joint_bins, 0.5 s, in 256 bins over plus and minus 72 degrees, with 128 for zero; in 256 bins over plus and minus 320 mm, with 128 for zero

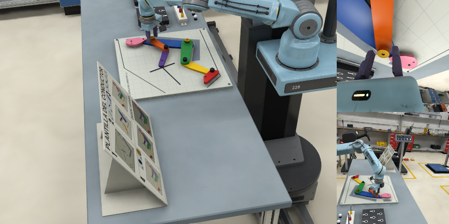R joints 95 71 -57 72 37 79 -45, -269 -545 47, 0 0 -100, 74 -67 0, 42. Torso joints 524. Base. Camera 1469 -710 1061, -76 10 -64, 17 98 -5

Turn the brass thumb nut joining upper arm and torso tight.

136 117 150 135 114 110 51 150 128 128 128 128
